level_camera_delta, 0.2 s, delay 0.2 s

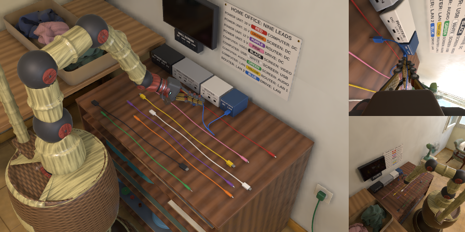R 84 1252 1332, 87 50 5, 50 -87 3, 2. Base. Camera 2063, -2 71 70, 100 2 0

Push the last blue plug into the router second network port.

R452498516500530500498 B500500500
